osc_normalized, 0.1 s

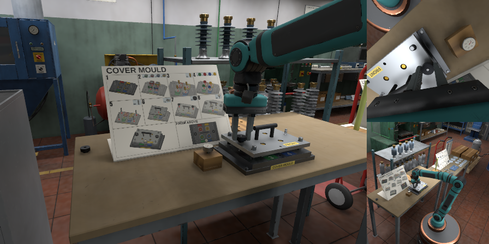R 467 -93 78, 0 0 -100, 60 80 0, 29. Base. Camera 81 435 315, 75 -60 -30, -62 -78 1

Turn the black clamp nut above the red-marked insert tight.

[0.000, 0.000, 0.000, -0.001, -0.001, -0.342, 0.64, 0.000, 0.000, 0.000]
